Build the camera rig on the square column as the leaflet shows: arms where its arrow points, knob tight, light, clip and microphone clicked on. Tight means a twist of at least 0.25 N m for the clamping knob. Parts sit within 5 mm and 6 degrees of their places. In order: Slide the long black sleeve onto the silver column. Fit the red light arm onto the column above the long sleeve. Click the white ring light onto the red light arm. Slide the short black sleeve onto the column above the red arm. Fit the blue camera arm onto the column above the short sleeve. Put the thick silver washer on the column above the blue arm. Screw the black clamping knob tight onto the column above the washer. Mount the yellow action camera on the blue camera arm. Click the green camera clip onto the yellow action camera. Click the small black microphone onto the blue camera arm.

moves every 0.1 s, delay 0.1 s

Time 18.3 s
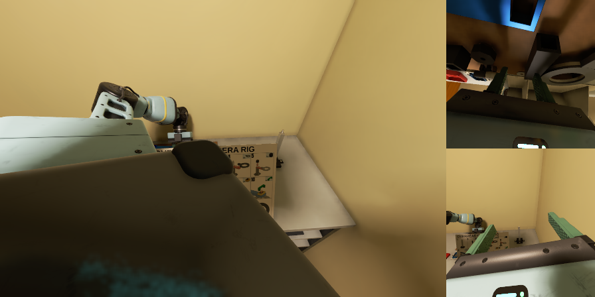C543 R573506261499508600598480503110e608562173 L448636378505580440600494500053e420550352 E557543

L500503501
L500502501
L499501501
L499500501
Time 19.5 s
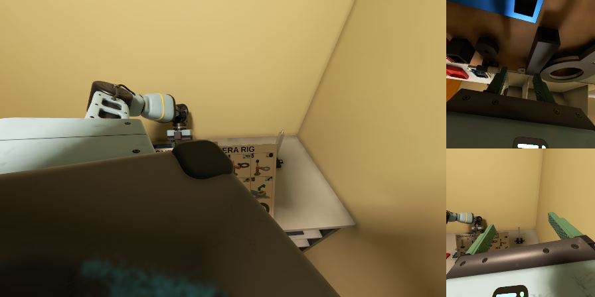C543 R573506261499508600598480503110e608562173 L447630379503581441600496500053e416547350 E557543

L500481500
L500489500
hold
hold
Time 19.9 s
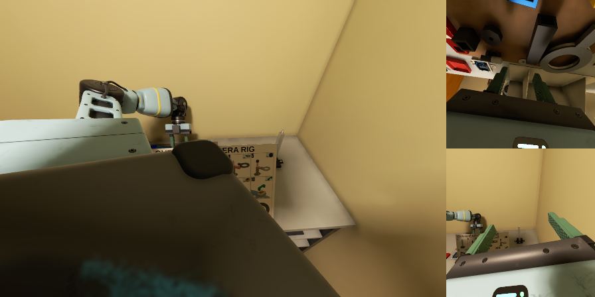C543 R573506261499508600598480503110e608562173 L448624379503581441600496500053e414546349 E557543

L500500500
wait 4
L500507499
L500516498500500501500
L500528497501500502500
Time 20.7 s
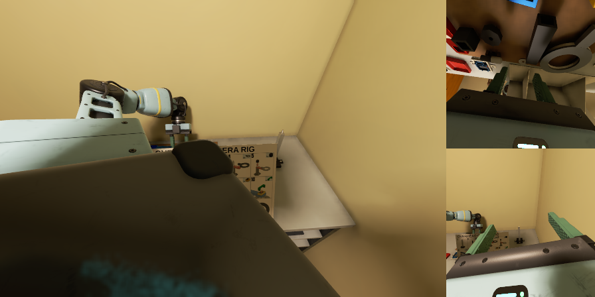C543 R573506261499508600598480503110e608562173 L448625379503581441600496500053e414546349 E557543

L500536497501501503500
L499534499
L500527500501500501500
L499525501
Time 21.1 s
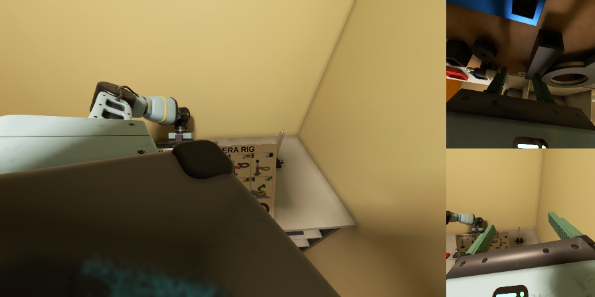C543 R573506261499508600598480503110e608562173 L448637378501581441600499499053e419549352 E557543

L499528501
L500504505499500500500
hold
hold
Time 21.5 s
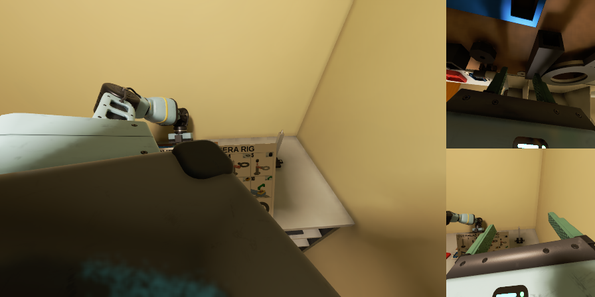C543 R573507261499508600598481503110e608562174 L448637379505580440600493499053e420550353 E557543

hold
hold
L500503501
L500502501
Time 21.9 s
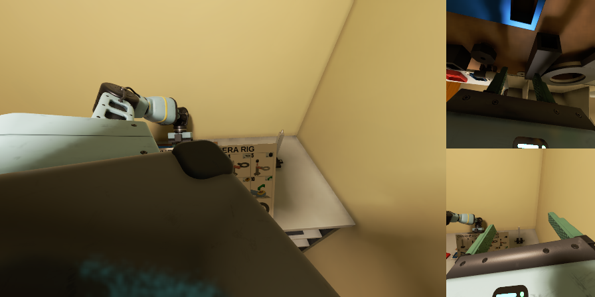C543 R573506261499507600598480503110e608562174 L448637379504580440600495500053e420550353 E557543

L500501500
L500500500
L500499500501500501500
L500496501501500501500
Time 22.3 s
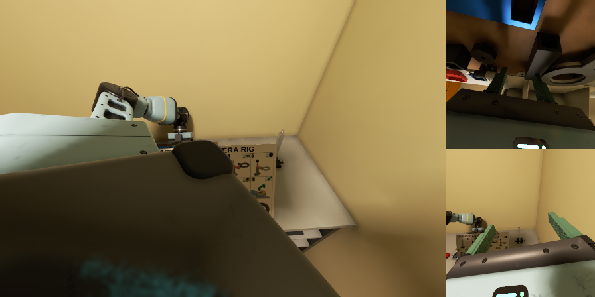C543 R573506261499508600598480503110e608562173 L448636378503580440600496500053e419549352 E557543

L501491502502499501491
L507489508505497502500
L515490515509495503500
L516493516509494503500
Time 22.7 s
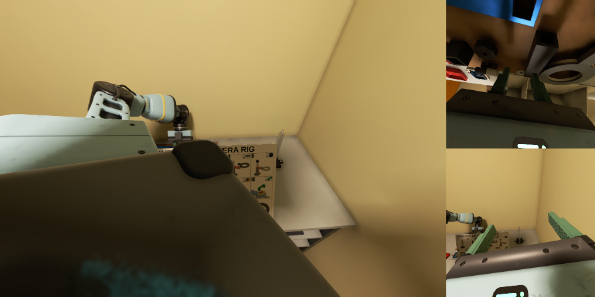C543 R573506261499508600598480503110e608562173 L449634380503583444600497501044e418548351 E557543

L512495513508495503500
L507498508505497502500
hold
hold
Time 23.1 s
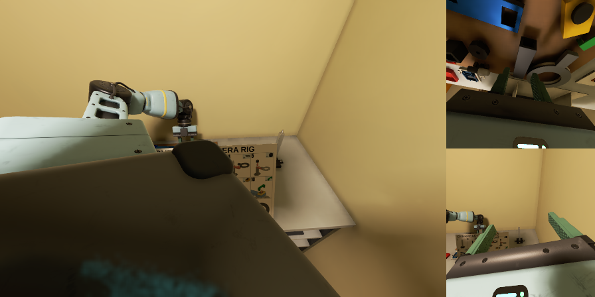C543 R573506261499508600598480503110e608562173 L454631385503589454600501508044e417547351 E557543

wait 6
L499500500
hold
hold
hold
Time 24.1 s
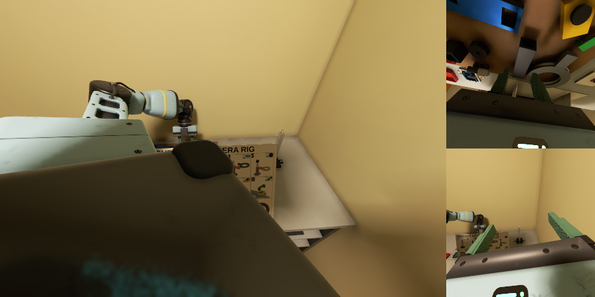C543 R573506261499508600598480503110e608562173 L454631385503589454600501508044e417547351 E557543

L500509499
L500518499499500499500
L500525500
L500527501
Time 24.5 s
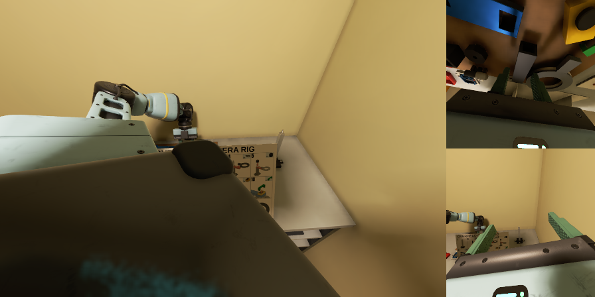C543 R573506261499508600598480503110e608562173 L454636385504588453600500508044e419548352 E557543

L500520500
L500512500
L500505500
hold
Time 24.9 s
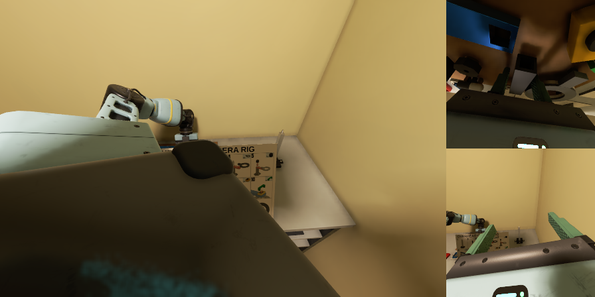C543 R573506261499508600598480503110e608562173 L454644385504588453600500508044e423552354 E557543

hold
L500500500500500500460
L500500500500500500460
L500500500500500500464
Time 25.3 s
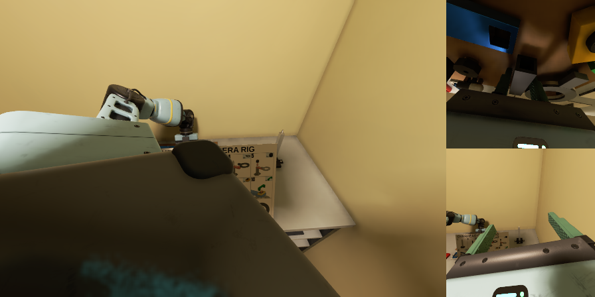C543 R573506261499508600598480503110e608562173 L454644385504588453600500508031e423552354 E557543

hold
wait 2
L500492500
L501482500500500499500
L509470497502503495500
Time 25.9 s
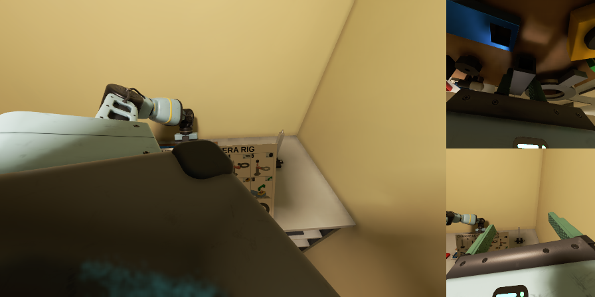C543 R573506261499508600598481503110e608562173 L454642385504588453600500508031e423551353 E557543

L518463494504506490500
L531465491507511484500
L542471489511515478500
L547474491513517476500
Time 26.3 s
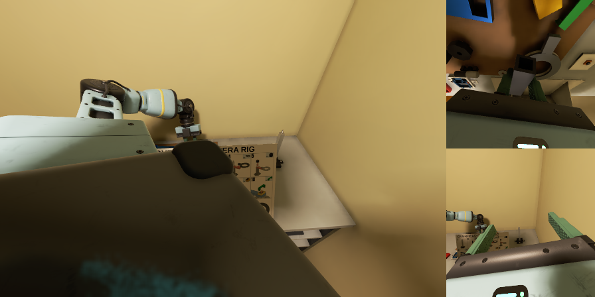C543 R573506261499508600598480503110e608562173 L464628383515590460598482495031e414546349 E557543

L547474496515517476500
L547474502516517477500
L546474508517517478500e497503499
L545474512519517479500
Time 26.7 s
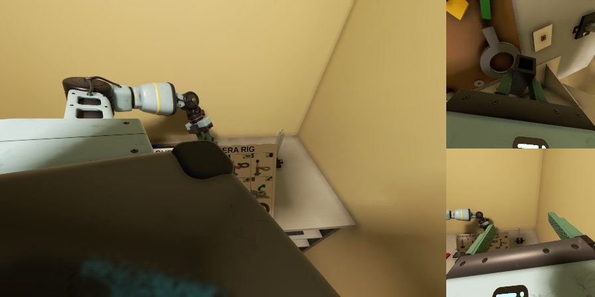C543 R573506261499508600598480503110e608562173 L484616382538589474581455464031e410543346 E557543

L545473514520516479500
L545473514521515480500
L544473514522515482500
L545473514523514482500
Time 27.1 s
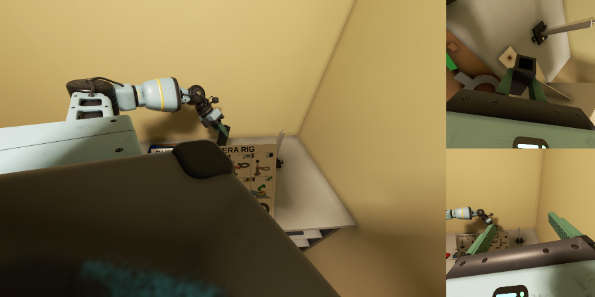C543 R573506261499508600598480503110e608562173 L504604388559580488554451432031e411544347 E557543

L544472514524513483500
L544472514525513484500
L544471515526512484500
L542473514526510485500
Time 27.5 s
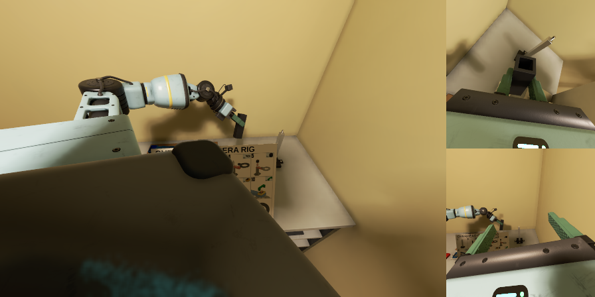C543 R573506261499508600598480503110e608562173 L523592394576565501527471408031e416545350 E557543

L539475512525509487500
L529481509519506490500
L518487506512503494500
L508494503506501497500
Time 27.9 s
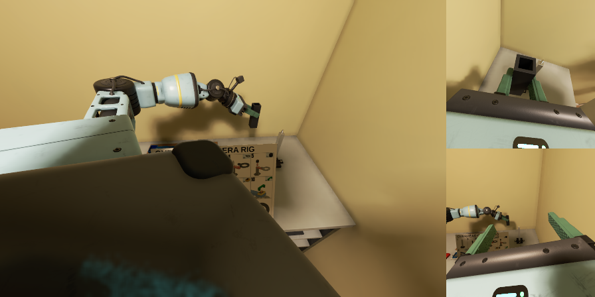C543 R573506261499508600598480503110e608562173 L538582398587548511513500401031e424546354 E557543

L502498501
hold
hold
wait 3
L504495497
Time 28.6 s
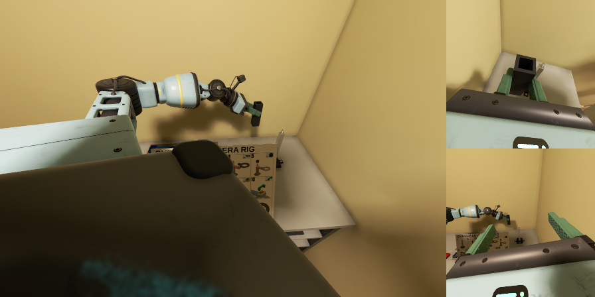C543 R573506261499508600598480503110e608562173 L539582399587548512513501401031e424546354 E557543

L510489493500501500500
L520480488
L529475483e516494507
L537478478500501500500e524493509
